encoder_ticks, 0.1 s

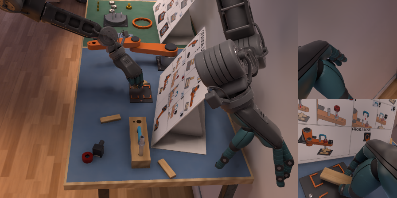R joints -36 25 -75 99 -67 -38 77, -75 71 813, -10 21 -97, 80 60 4, 9, tips 15 31 124, 15 64 125, 7 45 63, -10 43 55. L joints 29 19 -28 105 -9 -109 92, 586 240 1116, 26 -9 -96, -37 -93 -1, 96, tips 15 12 123, 21 -106 124, 4 -106 125, -13 -107 122. Torso joints 531. Camera 957 -28 1628, -75 11 -65, 9 99 7
1642,2336,1197,3171,1283,1614,2929,9,15,31,124,15,64,125,7,45,63,-10,43,55,2383,2267,1726,3238,1944,809,3089,96,15,12,123,21,-106,124,4,-106,125,-13,-107,122,531

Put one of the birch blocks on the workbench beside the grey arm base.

1689,2341,1169,3187,1411,1635,2763,0,17,49,118,18,46,119,7,45,63,-10,43,55,2383,2268,1726,3238,1944,809,3089,96,15,12,123,21,-106,124,4,-106,125,-13,-107,122,531
